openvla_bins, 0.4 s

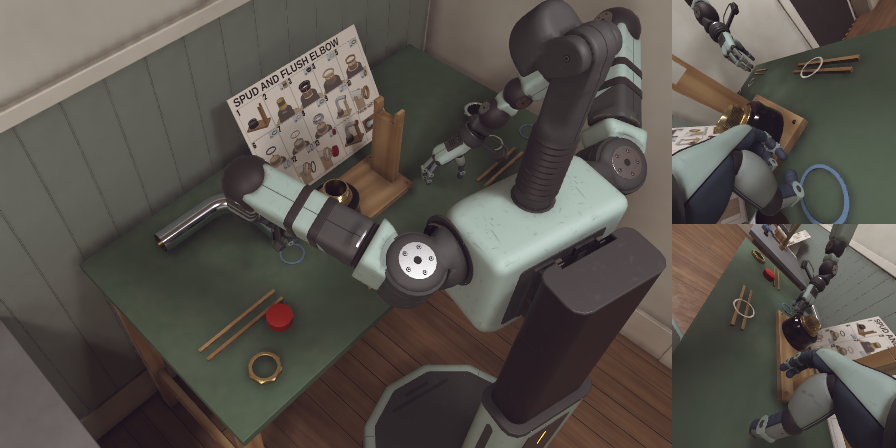R 262 -114 1536, 0 62 78, -98 14 -11, 68, tips 13 -1 104, 20 79 106, 5 79 105, -8 34 55. L -81 35 1497, 0 62 78, -82 45 -35, 8, tips 14 -25 90, 15 -54 92, 5 -37 62, -8 -34 56. Base. Camera 2013, 0 -62 -79

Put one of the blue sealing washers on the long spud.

128 128 128 128 128 128 214 128 128 128 128 128 128 128 128 128 128 128 128 128 143 146 128 128 128 25 128 128 128 128 128 128 128 128 128 128 128 128 128 128 128
